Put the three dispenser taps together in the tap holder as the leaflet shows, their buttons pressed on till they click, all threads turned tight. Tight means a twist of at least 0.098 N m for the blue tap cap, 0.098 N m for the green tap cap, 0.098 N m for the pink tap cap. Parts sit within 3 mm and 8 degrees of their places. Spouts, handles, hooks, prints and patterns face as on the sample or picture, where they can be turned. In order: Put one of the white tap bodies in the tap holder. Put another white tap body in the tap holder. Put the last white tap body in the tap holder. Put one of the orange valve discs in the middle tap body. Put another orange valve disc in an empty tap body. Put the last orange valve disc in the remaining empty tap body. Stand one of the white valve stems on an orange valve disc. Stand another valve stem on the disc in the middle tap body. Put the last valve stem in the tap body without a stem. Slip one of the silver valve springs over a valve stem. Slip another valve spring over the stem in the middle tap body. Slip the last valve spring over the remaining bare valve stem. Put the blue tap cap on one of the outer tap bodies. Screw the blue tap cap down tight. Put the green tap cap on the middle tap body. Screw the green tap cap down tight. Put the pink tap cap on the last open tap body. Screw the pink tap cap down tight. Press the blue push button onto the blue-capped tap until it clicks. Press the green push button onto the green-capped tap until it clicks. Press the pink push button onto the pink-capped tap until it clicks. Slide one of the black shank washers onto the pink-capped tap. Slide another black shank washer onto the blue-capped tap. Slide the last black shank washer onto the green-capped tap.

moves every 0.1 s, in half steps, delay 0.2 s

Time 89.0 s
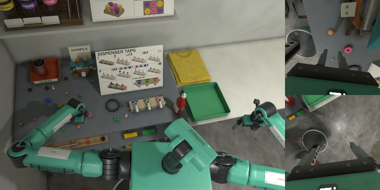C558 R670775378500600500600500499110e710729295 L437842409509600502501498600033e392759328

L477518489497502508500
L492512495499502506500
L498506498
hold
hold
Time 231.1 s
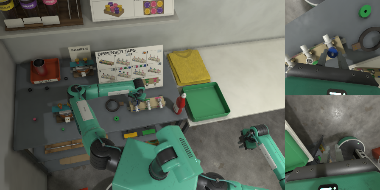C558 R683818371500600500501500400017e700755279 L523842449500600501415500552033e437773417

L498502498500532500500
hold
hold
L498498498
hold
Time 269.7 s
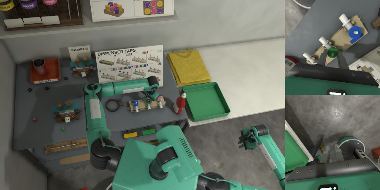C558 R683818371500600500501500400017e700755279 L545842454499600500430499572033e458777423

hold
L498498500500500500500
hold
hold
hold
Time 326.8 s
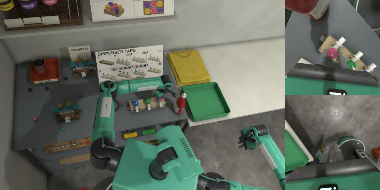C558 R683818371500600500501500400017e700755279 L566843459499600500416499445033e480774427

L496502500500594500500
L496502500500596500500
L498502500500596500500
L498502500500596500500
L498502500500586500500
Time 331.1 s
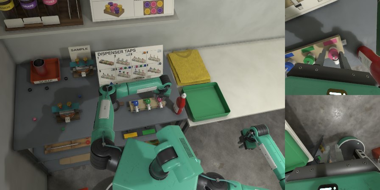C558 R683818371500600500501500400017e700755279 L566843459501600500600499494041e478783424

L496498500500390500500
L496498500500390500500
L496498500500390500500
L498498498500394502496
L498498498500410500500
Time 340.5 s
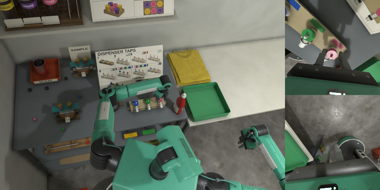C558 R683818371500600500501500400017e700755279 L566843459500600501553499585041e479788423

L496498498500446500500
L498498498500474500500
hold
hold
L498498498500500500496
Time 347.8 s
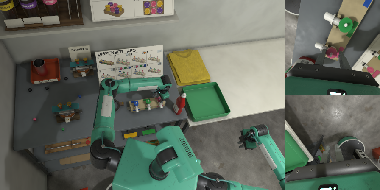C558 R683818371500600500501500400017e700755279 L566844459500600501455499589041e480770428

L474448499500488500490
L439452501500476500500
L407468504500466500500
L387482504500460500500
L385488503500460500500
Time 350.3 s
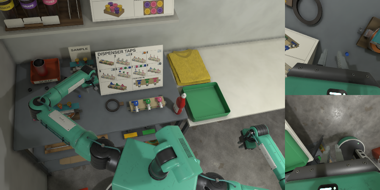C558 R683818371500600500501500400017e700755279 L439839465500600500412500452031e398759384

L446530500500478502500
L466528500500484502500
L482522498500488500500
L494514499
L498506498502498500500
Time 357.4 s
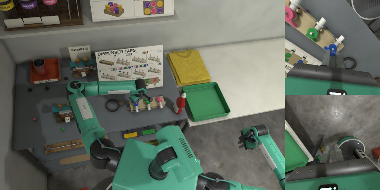C558 R683818371500600500501500400017e700755279 L524835448497600509428505431016e437766418

L498508500
L498508500
L498506500
L498506502494500499500
L496504504490500499500
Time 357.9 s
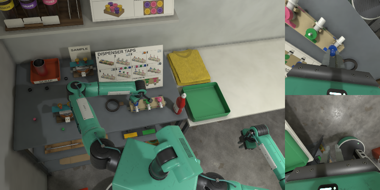C558 R683818371500600500501500400017e700755279 L524838448498600509428505431016e437767418

L496504504488500497500
L496504504490500497500
L496502502494500497500
hold
hold
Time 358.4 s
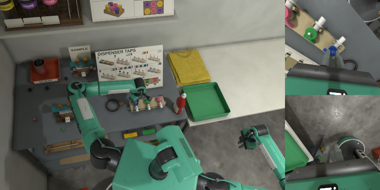C558 R683818371500600500501500400017e700755279 L524839449499600501428500431016e437768418

hold
hold
L498504500
L498508500
L496512498
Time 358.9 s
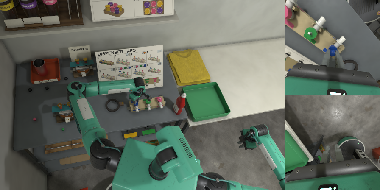C558 R683818371500600500501500400017e700755279 L524839449500600501428500431016e437768418

L496514498
L496516500
L496520500
L496524500
L496528498
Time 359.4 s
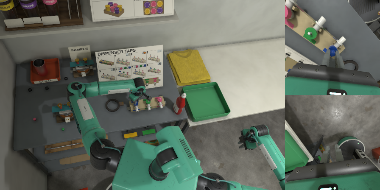C558 R683818371500600500501500400017e700755279 L524840449500600501428501431016e437768418

L496528498
hold
hold
L494512497
L494500497
L494500497
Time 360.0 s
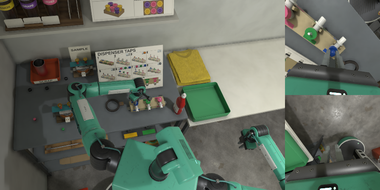C558 R683818370500600500501500400017e700755279 L524840449500600502428501431016e437769418

L496500498
hold
L496500498500500502510
L496502498500500500508
L498500498500500500500
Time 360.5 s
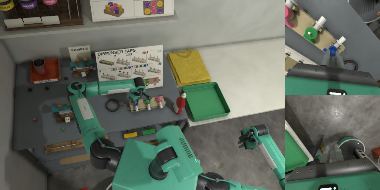C558 R683818371500600500501500400017e700755279 L524839449500600501428500431016e437768418

hold
hold
hold
L498500500
hold
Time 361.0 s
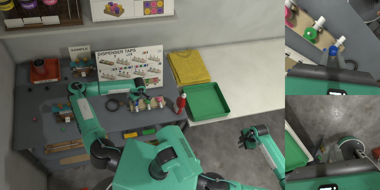C558 R683818371500600500501500400017e700755279 L524839449499600501428500431024e437768418

L498492500
L498480498
L485470492500494500500
L462468484500484500500
L433476472500474500507
L408488462500466500500
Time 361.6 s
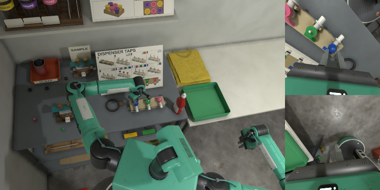C558 R683818371500600500501500400017e700755279 L520835448499600501432500427024e434766416

L394498456498462498500
L392504454498462498500
L392506454500460500500
L392508456500460500500
L392508456500460500500
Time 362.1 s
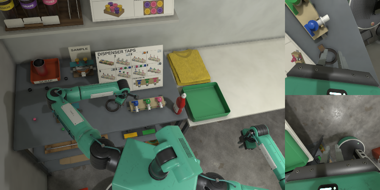C558 R683817371500600500501500400017e700755279 L495834437500600501459501409031e411764400

L392508456498462500500
L392508454498462500500
L394506454500460500500
L394506454500460502500
L394506456500460500500
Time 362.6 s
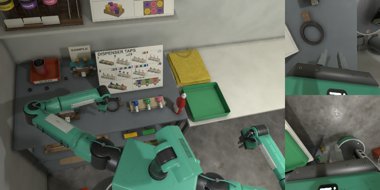C558 R683818371500600500501500400017e700755279 L466836426500600500494501400031e392758375

L392508456500460500500
L392508456498462500500
L394508454498462500500e476470405
L394508456500460500500
L394508456500460500500
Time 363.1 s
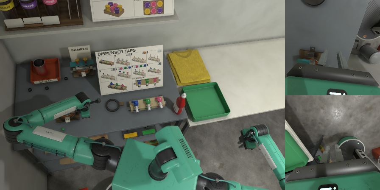C558 R683818371500600500501500400017e700755279 L438838414500600500529500404031e383748348

L394510456500460502500
L402514459500464502500e497478431
L415518465500468500500
L435520473500474500500
L452522481500480500500
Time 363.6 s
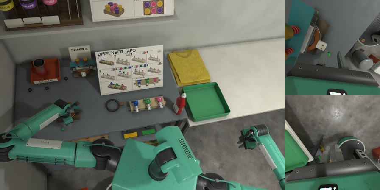C558 R683817371500600500501500400017e700755279 L412842404500600500560500420031e381742328

L471522487500486500500
L487518493500492500500
L496510498
hold
L500500498
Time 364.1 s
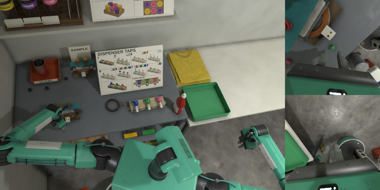C558 R683818371500600500501500400017e700755280 L405847401500600500568500427031e381741327

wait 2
L500506498500498500500
L500516500
L500526500
L500530500
L500530500
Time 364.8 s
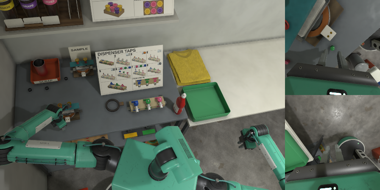C558 R683817371500600500501500400017e700755279 L405849401500600500569500428031e381741329

L500524498
L500516498
L500512498
L500508498
L500504498
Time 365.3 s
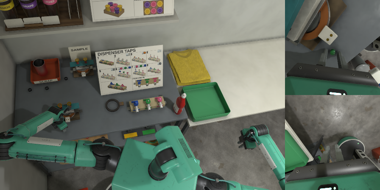C558 R683817371500600500501500400017e700755279 L405856401500600500569500428031e381743333

hold
hold
L498498498500500500476
hold
hold
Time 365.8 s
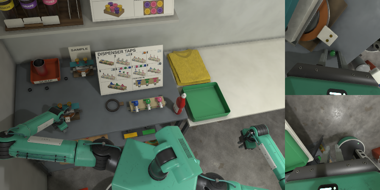C558 R683817371500600500501500400017e700755279 L405857401500600500569500428023e381743334

hold
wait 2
L500488498e499504490
L502472498
L510450501
L521434506
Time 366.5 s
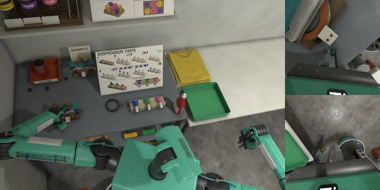C558 R683817371500600500501500400017e700755279 L405855401500600500569500428016e381743331

L547428515502500500500
L570434522
L588448528e499518530
L595460533502500500500e501528550
L599470535
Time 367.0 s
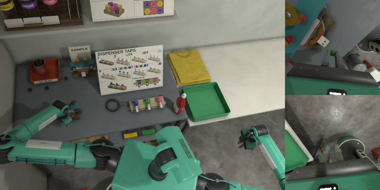C558 R683818371500600500501500400017e700755279 L419838406500600501569501428016e381743331

L599474533502500500500
L601478533
L601480533502500500500
L601484533
L601486533502500500500
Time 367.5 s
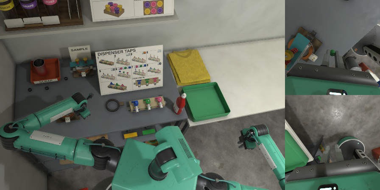C558 R683818371500600500501500400017e700755279 L445832416499600503569502428016e383750351

L601486533
L601488533502500500500
L601490535e555526607
L601490535502500500500e559520603
L601490535e568520600
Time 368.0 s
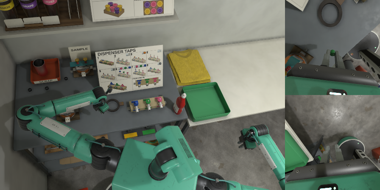C558 R683817371500600500501500400017e700755279 L472829425499600504569504428016e393757378

L601492533502500500500e572522594
L601492533504500500500e577518589
L601492535e585514586
L603494535
L601496533
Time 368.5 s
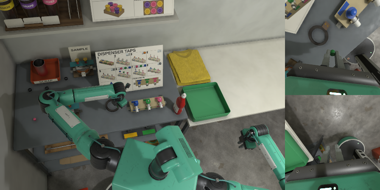C558 R683818371500600500501500400017e700755279 L499827435498600506570505428016e413762402

L601496535502500498500
L601498535504500498500
L601500535504500500500
L599502535
L587506532
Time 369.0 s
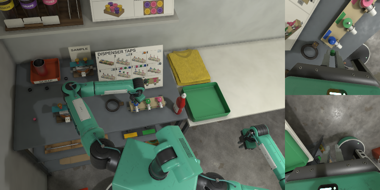C558 R683818371500600500501500400017e700755279 L526827444498600507570506428016e437766418

L572512526
L550518518
L531522511504500500500
L513518506
L504512502
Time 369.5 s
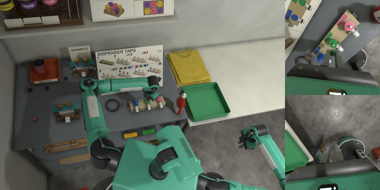C558 R683818371500600500501500400017e700755279 L544831451497600508570508429016e455769425

L498506500500500498500
hold
hold
hold
hold
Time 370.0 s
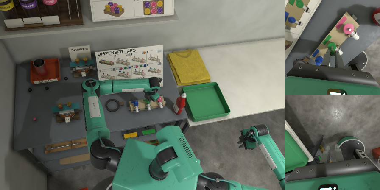C558 R683818371500600500501500400017e700755279 L545833451498600509570508429016e456770425

hold
L494498499
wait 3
L498502500e506494503
L500504502
L502506504
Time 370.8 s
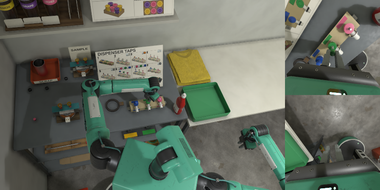C558 R683818371500600500501500400017e700755279 L544833451498600509570508429016e455769425

L500508504
L498510502
L498510500
L498510500
L498510500
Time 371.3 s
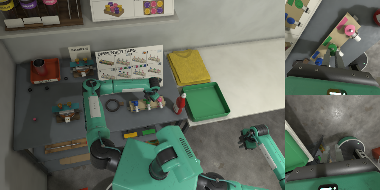C558 R683818371500600500501500400017e700755279 L545835452498600509570508429016e456770425

L498508500
L498506498
L498506500498500500500
L496504504494500499500
L495504506490500497500
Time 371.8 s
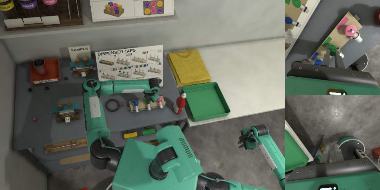C558 R683818371500600500501500400017e700755279 L545838453498600508569507428016e457771425

L495504506488500497500
L496502504490500497500
hold
hold
hold
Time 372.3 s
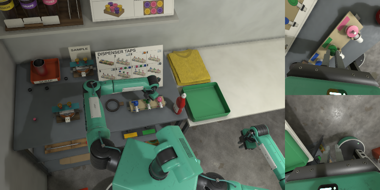C558 R683818371500600500501500400017e700755279 L544839454500600500570500428016e457772424

L498504500
L498508500
L496512498
L496514498
L496516498
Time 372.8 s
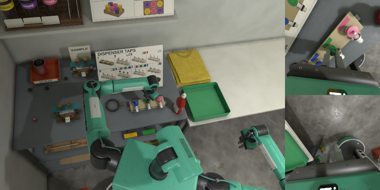C558 R683818371500600500501500400017e700755279 L545839454500600501570500428016e457772424

L496522498
L496524498
L496528498
hold
L494528497
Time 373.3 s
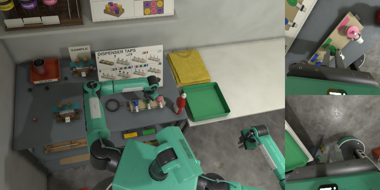C558 R683818370500600500501500400017e700755279 L545840454500600501570501428016e457773424

hold
hold
hold
hold
hold
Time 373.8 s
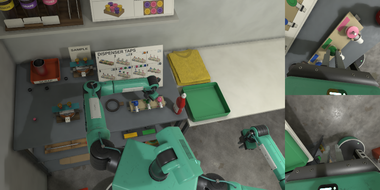C558 R683818370500600500501500400017e700755279 L545840454500600501569501428016e457773424

hold
hold
L494512497
L494500495
L496500496
L496500496
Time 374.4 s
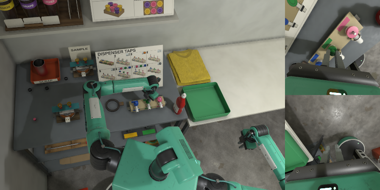C558 R683818371500600500501500400017e700755279 L545839454500600501570500428016e457772424

hold
L496502496500500500510
L496502498500500500508
hold
hold
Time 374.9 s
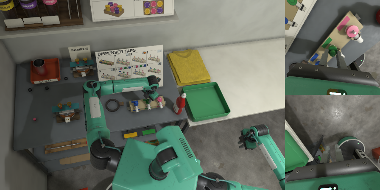C558 R683818371500600500501500400017e700755279 L544840454500600500570500428024e457773424

hold
L498498498
hold
hold
L498486498
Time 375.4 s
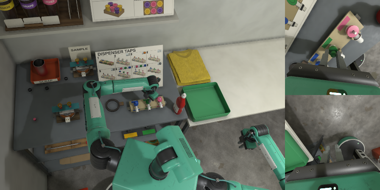C558 R683818371500600500501500400017e700755279 L544839454500600500570501428024e457772424

L494474497
L474462495500502500500
L449460488500506500507
L420468481498508498500
L398482475498510496500
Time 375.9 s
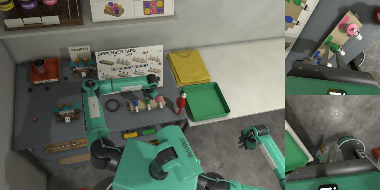C558 R683818371500600500501500400017e700755279 L540833453500600501568501427024e451769423

L387492469498512496500
L387494467498514496500
L389494466498514498500
L389494464498514498500
L390496460498514498500e407476429
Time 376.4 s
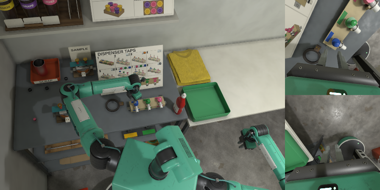C558 R683818371500600500501500400017e700755279 L512830446503600500560498420031e424766411

L390498460498514496500
L392496460500514496500
L392496458500514496500
L394494458498514496500
L394494458498516496500
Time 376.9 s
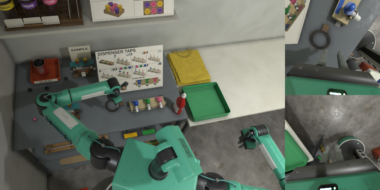C558 R683818371500600500501500400017e700755279 L484829435506600499549496413031e401760389

L394494458500516496500
L394494456500516496500
L394494458500516496500
L394494460500516496500
L391496462500518496500
